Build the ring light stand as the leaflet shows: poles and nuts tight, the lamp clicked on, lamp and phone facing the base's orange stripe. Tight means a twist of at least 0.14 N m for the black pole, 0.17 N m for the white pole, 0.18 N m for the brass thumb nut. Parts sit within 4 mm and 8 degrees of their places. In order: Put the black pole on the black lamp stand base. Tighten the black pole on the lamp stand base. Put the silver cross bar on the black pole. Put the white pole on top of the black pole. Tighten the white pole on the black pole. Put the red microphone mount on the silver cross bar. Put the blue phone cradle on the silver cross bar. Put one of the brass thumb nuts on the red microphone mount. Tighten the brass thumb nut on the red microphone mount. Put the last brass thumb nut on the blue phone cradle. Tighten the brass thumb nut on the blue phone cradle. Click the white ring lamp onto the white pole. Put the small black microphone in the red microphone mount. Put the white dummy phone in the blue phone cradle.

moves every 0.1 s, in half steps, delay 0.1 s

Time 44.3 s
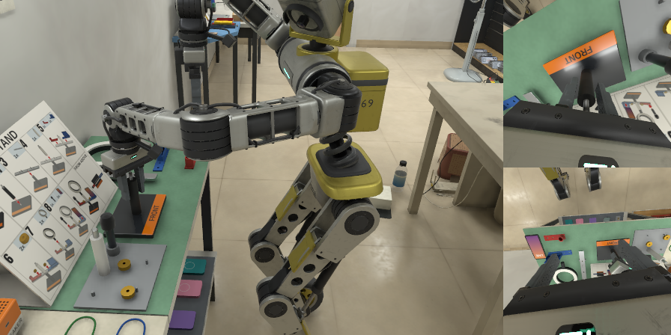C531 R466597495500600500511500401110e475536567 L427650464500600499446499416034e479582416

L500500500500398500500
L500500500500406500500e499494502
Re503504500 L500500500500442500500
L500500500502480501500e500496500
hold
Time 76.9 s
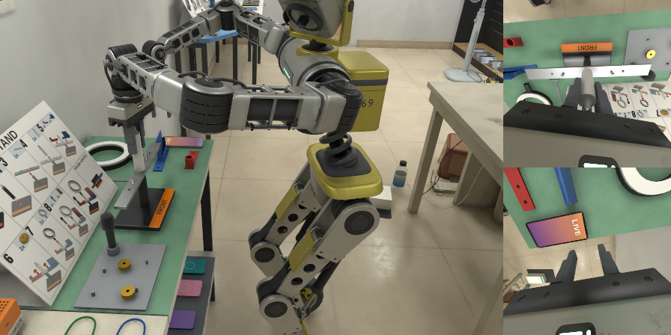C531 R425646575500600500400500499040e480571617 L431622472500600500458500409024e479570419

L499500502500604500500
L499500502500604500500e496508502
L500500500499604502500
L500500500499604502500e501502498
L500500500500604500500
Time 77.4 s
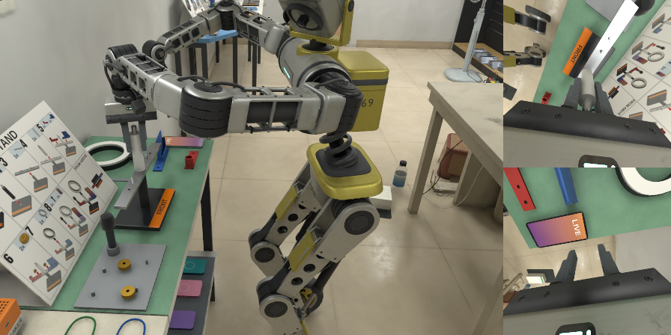C531 R425646575500600500400500499040e480571617 L431622472500600500401500485024e479572419

L499500502500604500500
L500500500500604500500e501502498
L500500500500604500500
L500500500500604500500
L500500500500604500500
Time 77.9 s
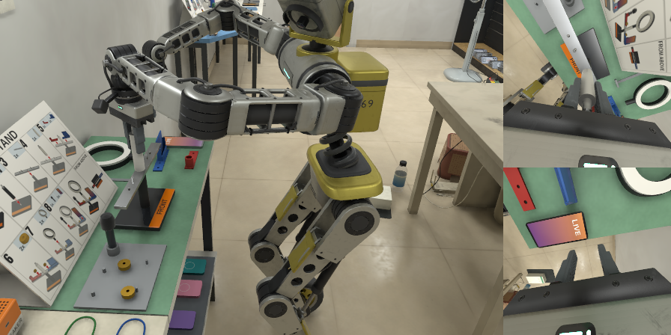C531 R425646575500600500400500499040e480571617 L431622472501600500433500574024e479573419

L502500501502604501500e500506497
L502500501500604500500
L500500500500604500500
L500500500500604500500e500504500
L500500500500596500500
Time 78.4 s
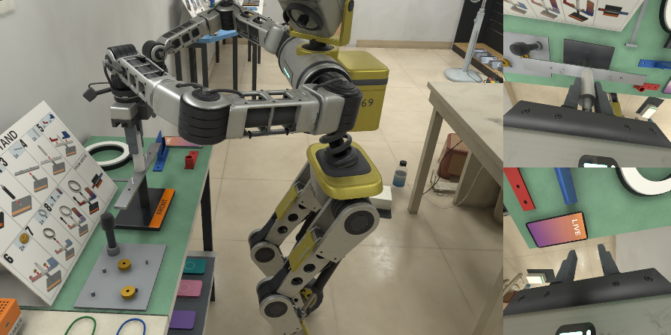C531 R425646575500600500400500499040e480571617 L431622472500600500524500597024e478575419

L500500500500562500500
L500500500500516500510
L500500500500460500500e501496498
L500500500500414500500
L500500500500394500500e504490498
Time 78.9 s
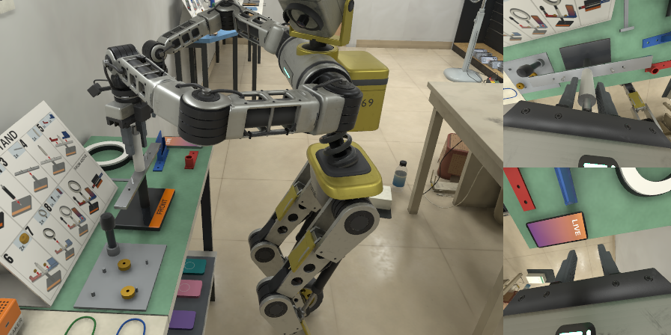C531 R425646575500600500400500499040e480571617 L431622472500600500538500592034e478575419

L500500500500392500500
L500498500500392500500
L500500500502392501500
L500502500500392500500e501494498
L500500500500392500500
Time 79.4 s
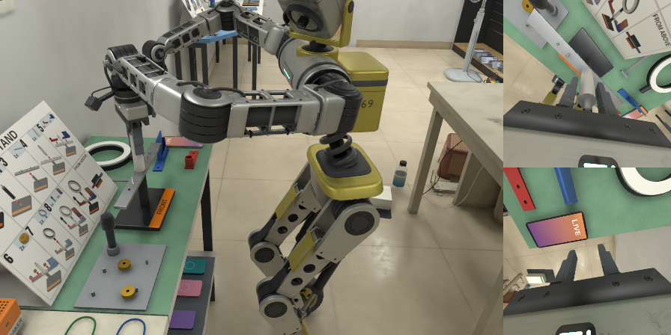C531 R425646575500600500400500499040e480571617 L431622472500600500441500581034e479574419

L500498500500392500500e504488498
L501500498500392500500
L500500500500390500500
L500500500500390500500
L500500500500392500500e502488501
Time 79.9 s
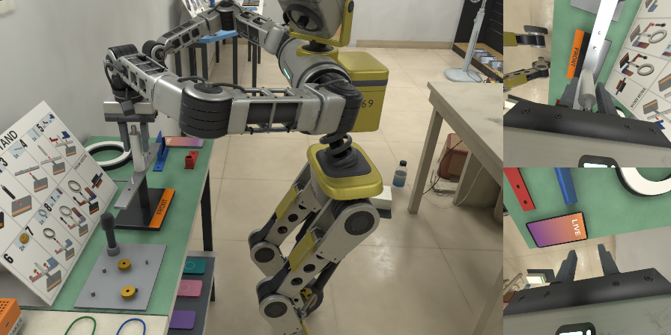C531 R425646575500600500400500499040e480571617 L431622472500600500400500490034e479572419

L500500500500392500500
L500500500501392498500
L500502500501392498500e502492501
L500500500500392500500
L500498503500392500500
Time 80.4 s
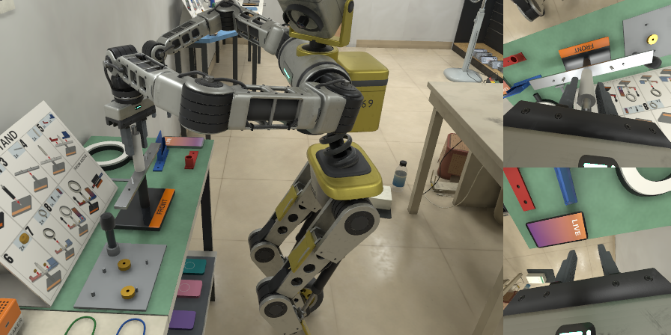C531 R425646575500600500400500499040e480571617 L431622472500600500457500410034e479570419

L500500500500392500500
L498502499500392500500e502488501
L500500500500392500500
L500498500500392500500
L500500500500392500500e504488501
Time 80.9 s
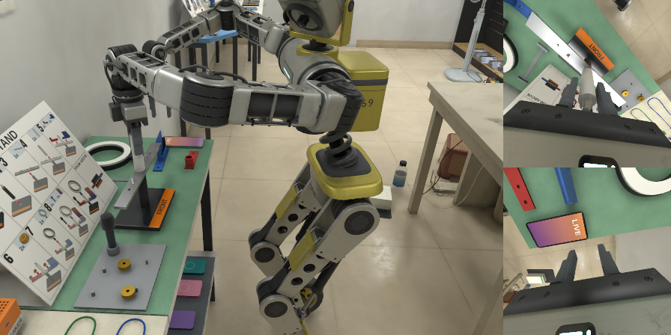C531 R425646575500600500400500499040e480571617 L431622472500600500554500416034e480568419

L500500500500392500500
L500500500500390500500
L500500500502390501500e503488500
L500500500500392500500
L501500498500400500500
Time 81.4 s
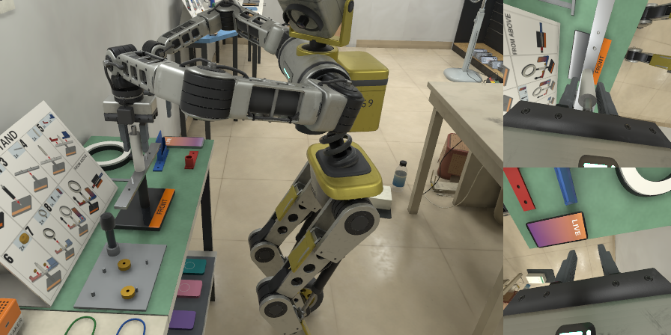C531 R425646575500600500400500499040e480571617 L431622472500600500600500504034e480565420

L500500500500438500500
L500500500500478500500
hold
hold
L500500500500546500487e500500500
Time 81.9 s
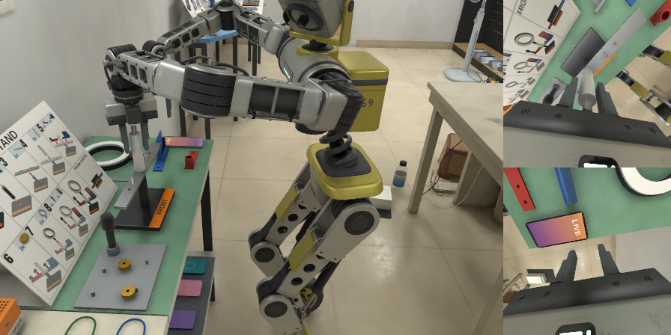C531 R425646575500600500400500499040e480571617 L431622472500600500591500541034e480564420

L500500500500592500500
L500500500500608500500
L500500500500608500500e500510497
L500500500500608500500
L500500500500608500500
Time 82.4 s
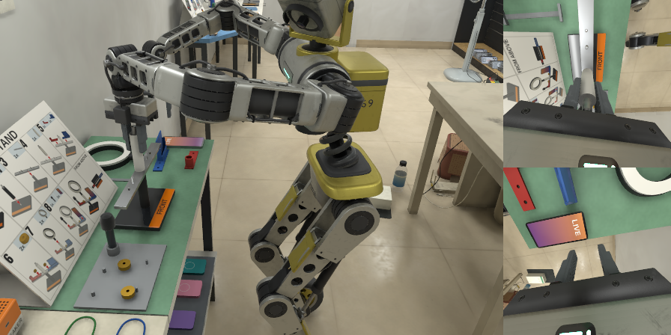C531 R425646575500600500400500499040e480571617 L431622472500600500591500458024e480566420

L500500500500608500500e500506497
L500500500500608500500
L500500500500608500500
L500500500500608500500
L500500500500608500500e497508500
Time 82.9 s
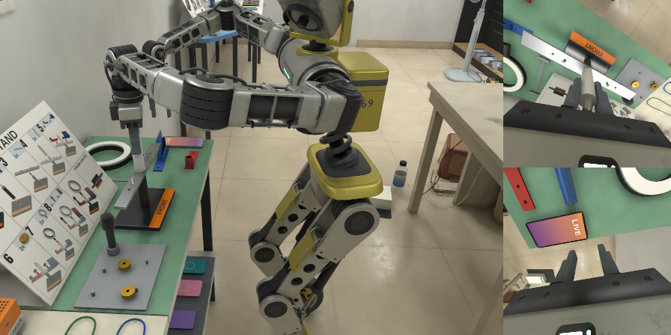C531 R425646575500600500400500499040e480571617 L431622472500600500512500401024e480569419

L500500500500608500500
L500500500500608500500e500502500
L500500500500610500500
L500500500500610500500
L500500500500608500500
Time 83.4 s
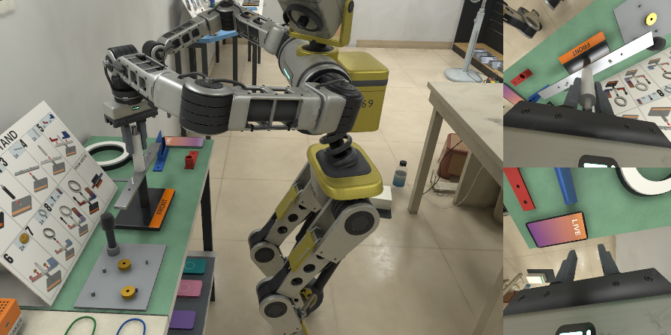C531 R425646575500600500400500499040e480571617 L431622472500600500421500439024e479571419

L500500500500608500500e501502498
L500500500500608500500
L500500500500608500500
L500500500500608500500
L500500500500608500500e501502498
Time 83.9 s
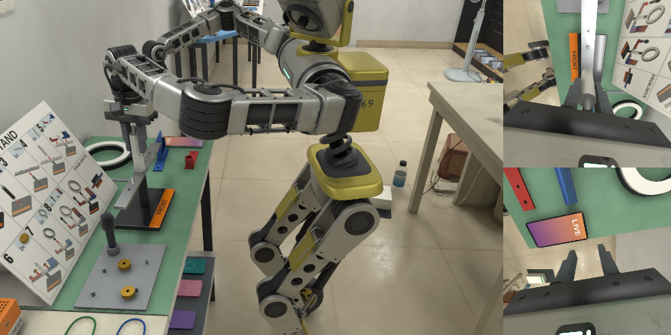C531 R425646575500600500400500499040e480571617 L431622472500600500407500536024e479573419

L500500500500608500500
L500500500500608500500
L500500500500608500500
L500500500500608500500e501502498
L500500500500610500500
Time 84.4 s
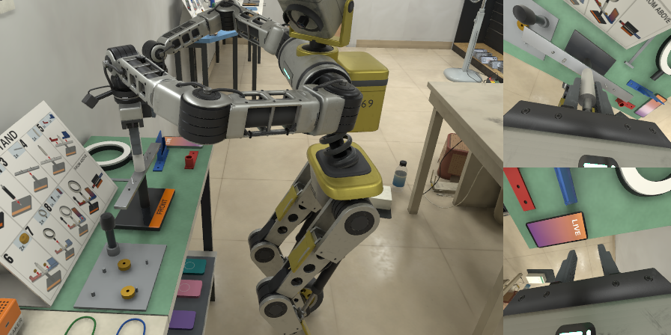C531 R425646575500600500400500499040e480571617 L431622472501600500472500596024e479575419

L500500500500610500500
L500500500500600500500e501502498
L500500500500564500500
L500500500500516500510
L500500500500458500500
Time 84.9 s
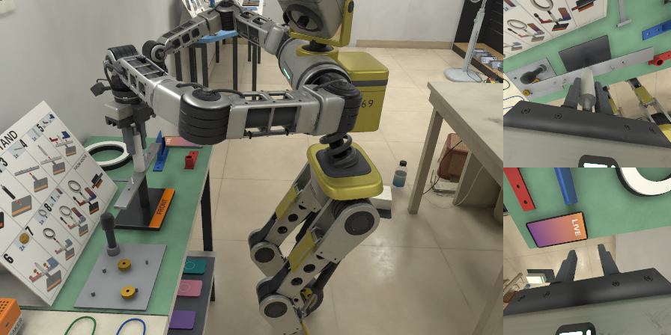C531 R425646575500600500400500499040e480571617 L431622472500600500558500582024e478575419

L500500500500414500500
L500500500500396500500e500496500
L500500500500392500500
L500500500500392500500e504488498
L500500500500392500500
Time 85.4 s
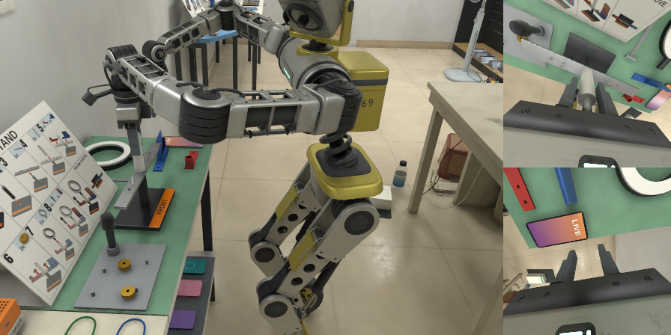C531 R425646575500600500400500499040e480571617 L431622472501600500478500598034e478575419

L500498500500390500500
L500500500500390500500
L500502500500392500500e501494498
L500500500500392500500
L500500500500392500500
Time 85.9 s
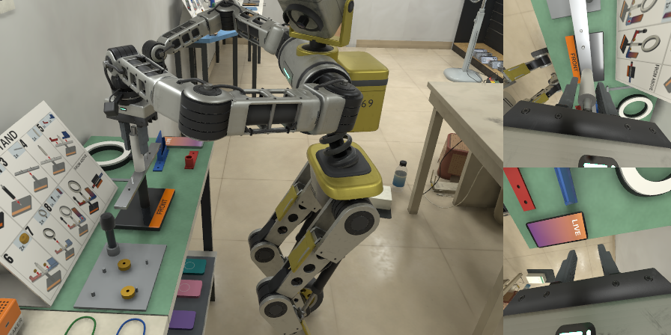C531 R425646575500600500400500499040e480571617 L431622472500600500405500531034e479573419

L500500500500392500500e502490501
L500500500500392500500
L500498500500392500500
L500500500500392500500
L500500500500392500500e502490501
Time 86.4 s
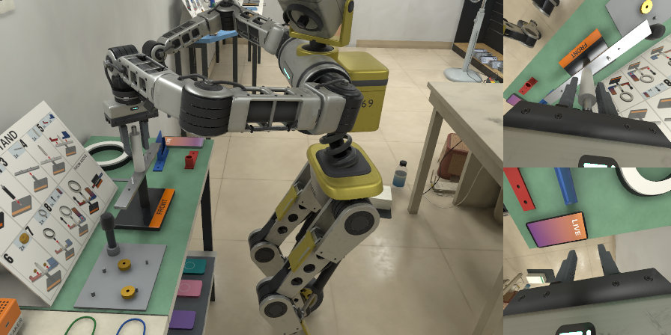C531 R425646575500600500400500499040e480571617 L431622472500600500424500435034e479571419

L500500500500392500500
L500500500500392500500
L500500500500392500500e500490503
L500500500502392501500
L500500500502390501500e503488500
